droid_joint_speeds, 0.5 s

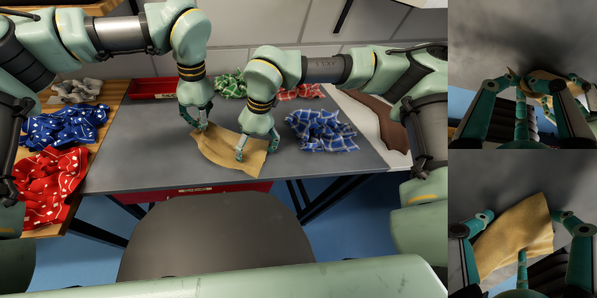R joints 99 33 -95 116 -117 105 35, 429 -120 801, 0 0 -100, -97 -25 0, 106, tips 0 -61 147, 53 31 147, -53 30 147. L joints 106 18 -93 98 -110 109 5, 467 33 868, 0 0 -100, 77 -64 0, 1, tips 0 9 143, 8 -4 144, -6 -6 143. Torso joints 178. Base. Head -5 51. Camera 101 -7 1207, 62 -5 -78, -8 -100 0

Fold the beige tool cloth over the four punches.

[-0.01, 0.00, 0.00, 0.00, -0.01, -0.01, 0.01, 0.25, 0.000, 0.000, 0.000, 0.000, 0.000, 0.000, 0.000, 0.000, 0.000, 0.00, 0.00, 0.00, -0.01, 0.00, 0.00, 0.00, 0.85, 0.000, 0.000, 0.000, 0.000, 0.000, 0.000, 0.000, 0.000, 0.000, 0.000, 0.000, 0.000, 0.000, 0.00, 0.00]
